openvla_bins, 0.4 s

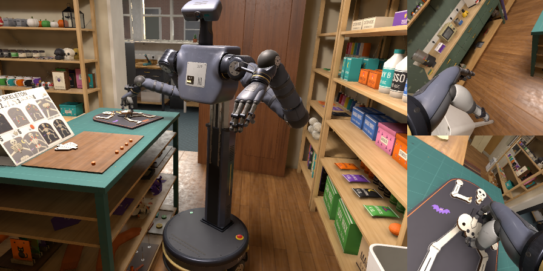R -500 -167 1893, -2 95 31, -87 -17 45, 35, tips 15 13 124, 15 80 125, 6 45 63, -10 43 56, -22 41 51. L 129 -38 932, -3 95 32, 64 -23 74, 96, tips 15 12 123, 21 -106 124, 4 -106 125, -13 -107 122, -28 -104 102. Base. Camera 1382, 3 -95 -32

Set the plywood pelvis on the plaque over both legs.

128 130 133 128 128 129 52 128 128 128 128 128 128 128 128 128 128 128 128 128 128 128 128 128 128 128 128 128 255 128 128 128 128 128 128 128 128 128 128 128 128 128 128 128 128 128 128
